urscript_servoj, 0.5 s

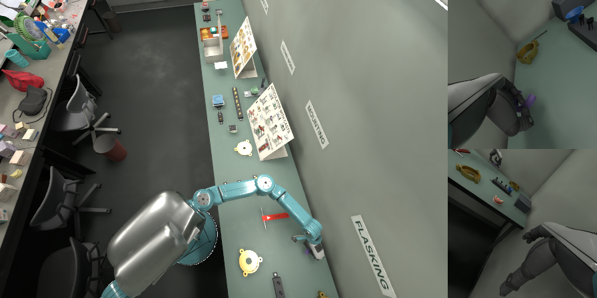R joints 18 77 22 123 96 -84 -2, 418 -362 169, 0 0 -100, 82 57 0, 96, tips 15 -12 123, 21 106 124, 4 106 125. L joints 94 61 -84 70 92 -52 -8, 638 430 47, 0 1 -100, -96 27 0, 4, tips 18 -31 107, 19 -54 108, 6 -45 64. Torso joints 225. Base. Camera 300 193 1168, -31 31 -90, 75 66 -3
servoj([0.3163, 1.3367, 0.3874, 2.1468, 1.6698, -1.4725, -0.0302]) # right
rq_move(0) # right
set_thumb([0.015, -0.012, 0.123]) # right
set_index([0.021, 0.106, 0.124]) # right
set_middle([0.004, 0.106, 0.125]) # right
servoj([1.6444, 1.0585, -1.4745, 1.2268, 1.5981, -0.8989, -0.1427]) # left
rq_move(245) # left
set_thumb([0.018, -0.031, 0.107]) # left
set_index([0.019, -0.054, 0.108]) # left
set_middle([0.006, -0.045, 0.064]) # left
set_torso([0.225])
set_base([0.000, 0.000, 0.0000])

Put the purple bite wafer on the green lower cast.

servoj([1.8452, 1.1897, -1.4922, 1.8339, 1.1136, -1.3391, 0.9969]) # left
rq_move(254) # left
set_thumb([0.018, -0.032, 0.106]) # left
set_index([0.020, -0.050, 0.106]) # left
